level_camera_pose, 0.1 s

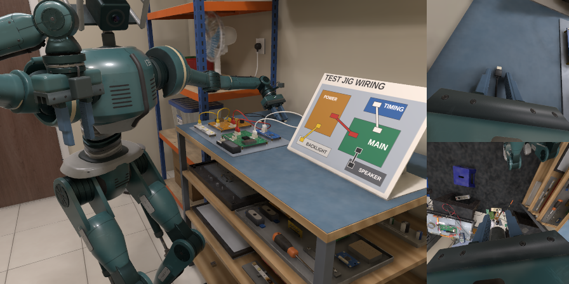R -265 181 575, 0 100 0, 57 0 82, 33. L 315 408 1463, 37 71 -60, -85 0 -52, 30. Base. Camera 424, -1 33 94, 100 4 0
R434545394500600500557500582033 L579602616537571440415500448030 B500500500

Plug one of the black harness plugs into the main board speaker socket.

L579603616537571440415500448030
